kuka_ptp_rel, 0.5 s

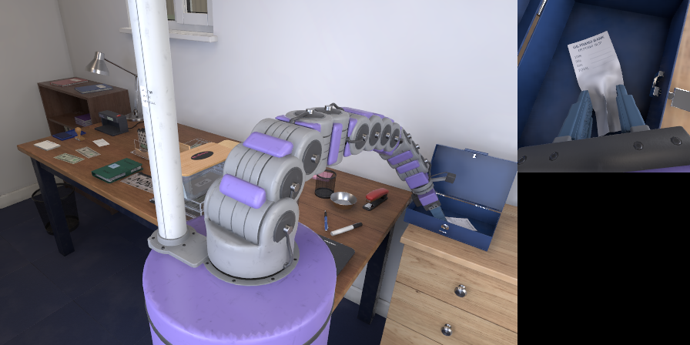R joints 5 32 2 6 -41 17 -97, 770 -244 96, 23 -55 -81, -93 -38 -1, 35. Torso joints 172. Base. Camera -388 -309 746, 74 51 -45, 58 -82 1

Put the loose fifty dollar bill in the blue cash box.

PTP_REL {A1 -0.11, A2 -0.74, A3 0.01, A4 0.60, A5 -0.27, A6 -0.02, A7 0.31}
